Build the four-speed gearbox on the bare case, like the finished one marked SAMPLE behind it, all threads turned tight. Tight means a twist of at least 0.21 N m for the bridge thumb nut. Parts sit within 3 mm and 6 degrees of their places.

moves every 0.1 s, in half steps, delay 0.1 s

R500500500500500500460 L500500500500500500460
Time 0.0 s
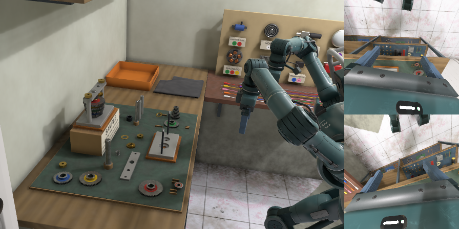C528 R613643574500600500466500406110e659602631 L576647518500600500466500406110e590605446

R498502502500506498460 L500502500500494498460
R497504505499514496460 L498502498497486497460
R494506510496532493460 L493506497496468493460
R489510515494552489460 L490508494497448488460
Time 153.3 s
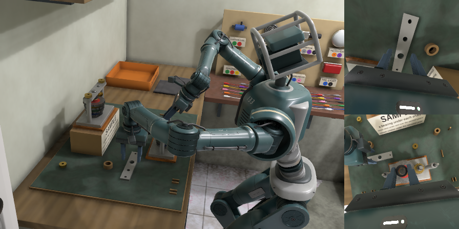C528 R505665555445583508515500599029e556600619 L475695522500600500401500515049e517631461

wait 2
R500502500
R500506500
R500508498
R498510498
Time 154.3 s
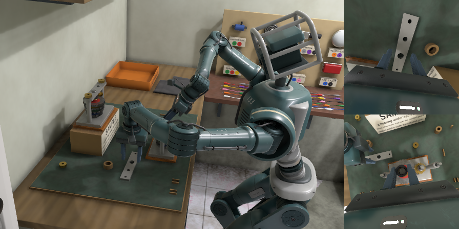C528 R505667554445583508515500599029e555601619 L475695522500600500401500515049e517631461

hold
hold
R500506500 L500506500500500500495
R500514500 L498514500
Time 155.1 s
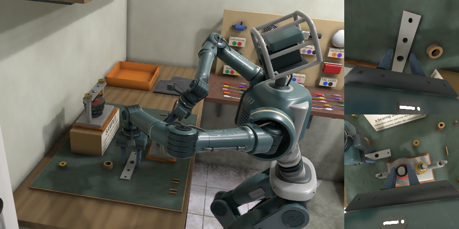C528 R505673554445583508516500599029e554603618 L474700523500600500401500515044e516633461

R500504500
R500502500
L500500500
R500500500500500500510 L500500500500502500460
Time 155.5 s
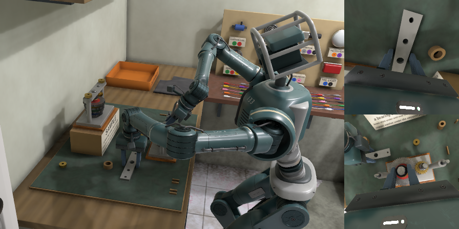C528 R505674554445583508515500599029e553604618 L474702523500600500401500515044e516634462

R500500500500500500507 L500500500500502500460
L500500500500500500460
L500500500500500500464
hold
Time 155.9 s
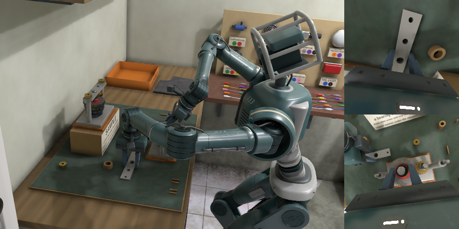C528 R505674554445583508515500599036e553604618 L474702523500600500401500515035e516634462

hold
R500494500
R500482500
R500458502
R499430504
R498414517 L500494500
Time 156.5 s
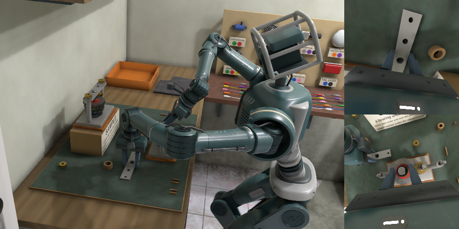C528 R505670555445583508515500599036e554602619 L474702523500600500401500515035e516634462

R496408538500502500500 L500480500
R498424564500504500500e540472553 L500456502500504500500e502474500
R497456589500504500500e542486569 L503430505500512500500
R495486606502506500500 L508414508500524498500
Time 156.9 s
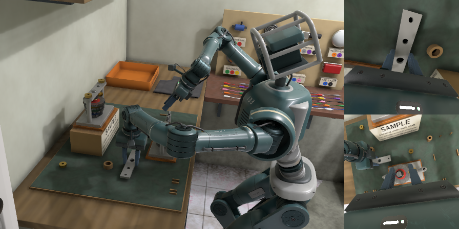C528 R504652562445583509517500599036e561596626 L474698523500600500401500516035e516632462

R494510612502506500500 L511416514500532498500
R496522610500506500500 L513428513500538500500
R496528610500506500500 L514438515500540500500
R496528610 L514444515500540500500
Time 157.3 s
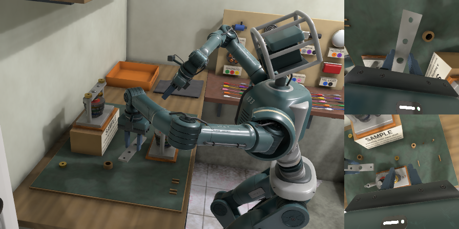C528 R504653584445583511520500598036e569599643 L476681525500600500407500537035e517625462

R496526610502504500500e549530565 L514446515500540500500
R496526610500506500500e552530558 L514446515500540500500
R496526610500508502500e551534554 L514446515500540500500
R496532601500506500500e545536547 L514446517500540500500
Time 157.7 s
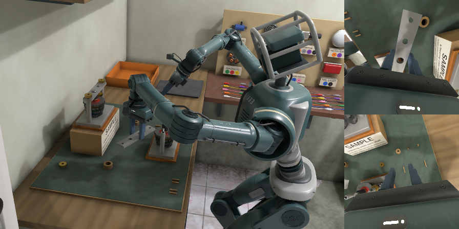C528 R503658607446583513524500597036e580606657 L479670528500600500422500562035e518621464

R497538587502504500500 L514446517500540500500
R497538560 L514448515500538500500
R498536529 L516448515500538500500
R499524506 L516450517500540500500
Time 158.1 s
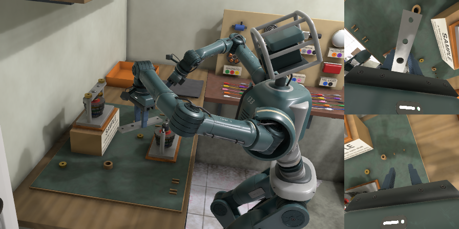C528 R502666625446583515526500596036e587614666 L482658532500600500443500582035e518617467

L514454517500540500500
L514460515500540500500
R500500500 L516464517500540500500
L516466517500538500500
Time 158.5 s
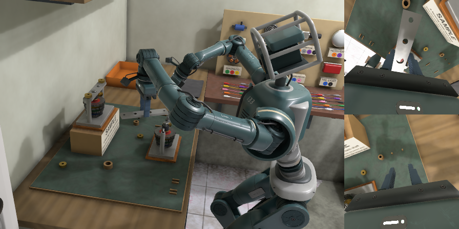C528 R502669626446583515527500596036e587615666 L486649535500600500469500595035e518613470

L516470517500538500500e507472515
L518474515500540500500e511468512
L518478515500540500500e507478513
L518484517500540500500
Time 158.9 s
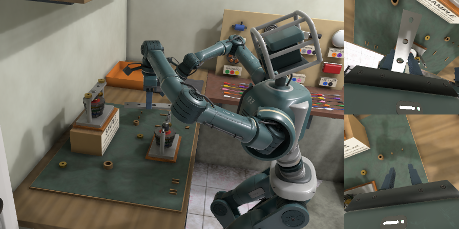C528 R502669626446583515527500596036e587615666 L489643538500600501498499600035e520608473

L516488517500538500500
L518490517500540500500e506482511
L518494517500540500500e508480510
L518498517500540500500e504490507
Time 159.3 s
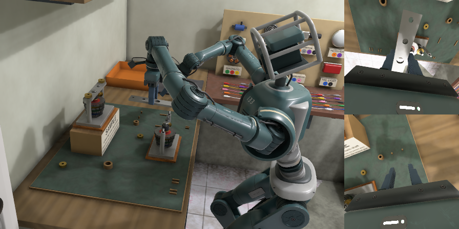C528 R502669626446583515527500596036e587615666 L493640542500600501527499596035e520606475

L518502517500540500500
L518504517500540500500
L520508516500538500500
L520514516500540500500
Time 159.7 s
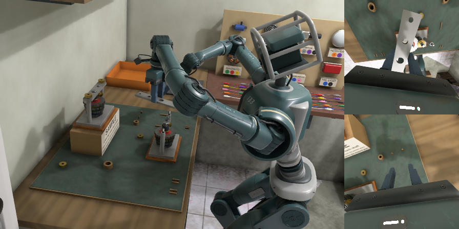C528 R502669626446583515527500596036e587615666 L497640545500600500553500585035e520605477

L520516516500540500500
L520520516500540500500
L520522514500540500500
L520524514500540500500
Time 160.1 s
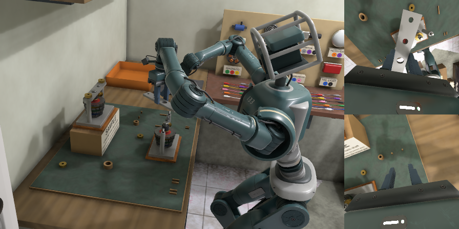C528 R502669626446583515527500596036e587615666 L501643549500600500575500566035e519607478

L520526514500538498500
L522526516500538498500
L521526514500540500500
L520526514500540500500
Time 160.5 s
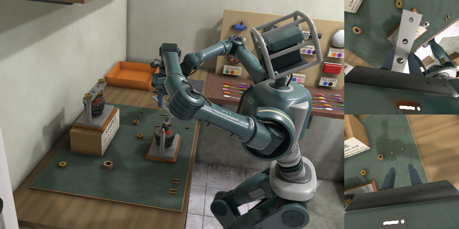C528 R502669626446583515527500596036e587615666 L505649552500600500591500542035e517611480

L520526514500540500500
L521526514500540500500
L521526514500540500500
L519528512500538500500
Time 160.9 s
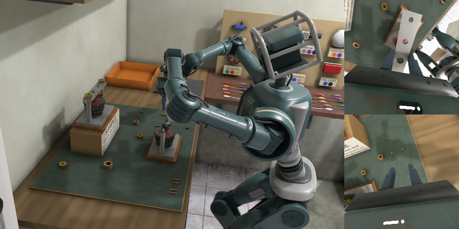C528 R502669626446583515527500596036e587615666 L509655555500600500599500513035e516614481

L519532512500536500500e495512507
L514534509500528500500
L509532504500516500500
L502524502
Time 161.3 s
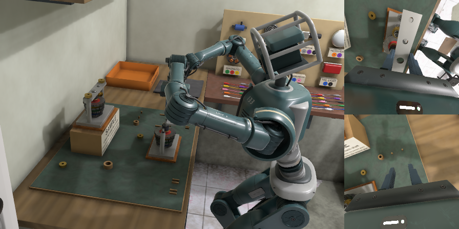C528 R502669626446583515527500596036e587615666 L513661557500600500599500488035e515617483

L500512500
hold
hold
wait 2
L498498500
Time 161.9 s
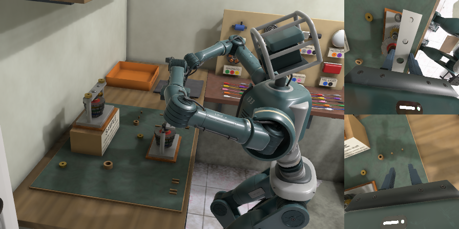C528 R502669626446583515527500596036e587615666 L513665557500600500599500486035e514619483

L494500501
L490500500
L490502500
L490500500
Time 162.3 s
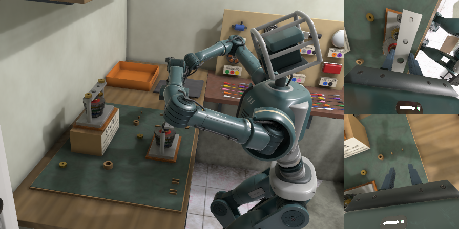C528 R502669626446583515527500596036e587615666 L512665557500600500599500486035e514619483

L488500503500502500500
L488500503
L488500501
L488500501
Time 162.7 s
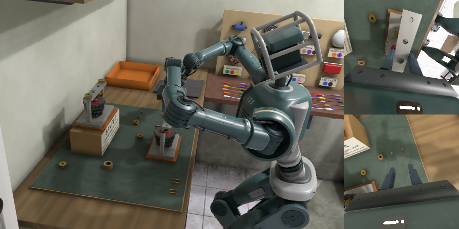C528 R502669626446583515527500596036e587615666 L510665558500600500599500485035e514619483

L488500501
L490502502
L492504502
L494508501
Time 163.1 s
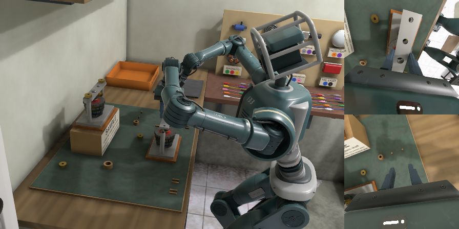C528 R502669626446583515527500596036e587615666 L507665558500600500599500485035e514620484

L496510501
L500510500
L500510500
L500508500
